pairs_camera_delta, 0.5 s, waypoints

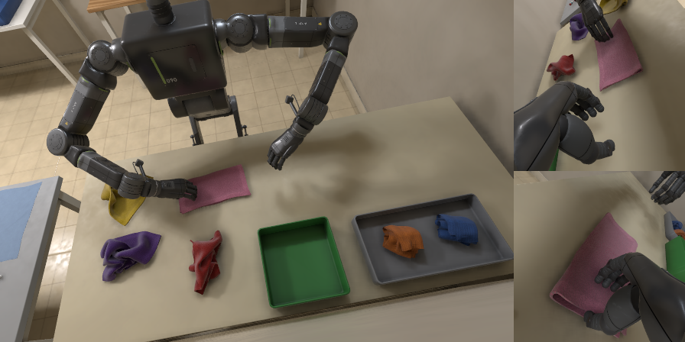R -286 92 1011, 15 47 87, 94 -34 3, 46, tips 15 16 124, 21 77 125, 4 78 125, -13 78 122, -28 80 110. L 90 -50 932, 10 49 87, 87 -47 17, 46, tips 15 -16 124, 21 -77 125, 4 -78 125, -12 -78 122, -28 -80 110. Base. Camera 910, -10 -49 -87

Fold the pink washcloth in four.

R: position x=+4 y=-1 z=+2 rotation rx=+0.4 ry=-0.2 rz=-0.5 grip=-46 thumb thumb_x=+3 thumb_y=+36 thumb_z=-10 index index_x=-1 index_y=-21 index_z=-4 middle middle_x=+0 middle_y=-12 middle_z=-2 ring ring_x=+0 ring_y=-9 ring_z=+0 little little_x=+0 little_y=-9 little_z=+0 | L: position x=+0 y=+1 z=+0 grip=+1 thumb thumb_x=+0 thumb_y=+0 thumb_z=+0 index index_x=+0 index_y=-1 index_z=+0 middle middle_x=+0 middle_y=+0 middle_z=+0 ring ring_x=+0 ring_y=+0 ring_z=+0 little little_x=+0 little_y=+0 little_z=+0 | base forward=+0 left=+0 turn_left=+0.0
